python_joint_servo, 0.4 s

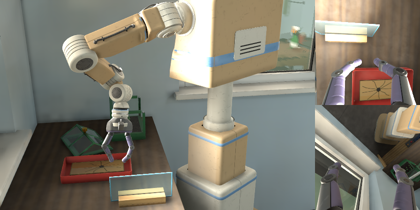R joints -11 135 27 128 -66 39 55, 278 -374 1222, 0 0 -100, -11 99 0, 126, tips 0 -74 146, 0 74 147. L joints 57 64 -111 124 -74 -37 33, 110 433 871, -19 25 -95, 52 85 12, 29, tips 0 23 145, 0 -22 147. Torso joints 638. Base. Camera -846 1102 1490, 70 -63 -34, -67 -74 -1
right.servo_j([-0.189, 2.351, 0.468, 2.237, -1.157, 0.679, 0.968])
right.gripper.move(0.126)
right.move_thumb(0.000, -0.074, 0.146)
right.move_index(0.000, 0.074, 0.147)
left.servo_j([0.997, 1.121, -1.934, 2.166, -1.297, -0.651, 0.570])
left.gripper.move(0.029)
left.move_thumb(0.000, 0.023, 0.145)
left.move_index(0.000, -0.022, 0.147)
torso.move(0.638)
base.move(0.000, 0.000, 0.000)

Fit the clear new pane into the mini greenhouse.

right.servo_j([-0.190, 2.352, 0.469, 2.236, -1.156, 0.679, 0.968])
left.servo_j([0.953, 1.319, -1.879, 2.198, -1.165, -0.488, 0.780])
left.move_thumb(0.000, 0.024, 0.145)
